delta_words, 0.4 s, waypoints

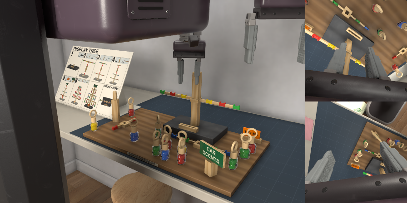R 245 91 532, 0 100 0, -100 0 7, 94. L 112 210 824, 0 100 0, -98 0 21, 40. Base. Camera 432, 0 32 95, 100 1 0

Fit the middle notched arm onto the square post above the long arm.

R right 0 L left 20 down 60 near 40 ccw 29 B501501500
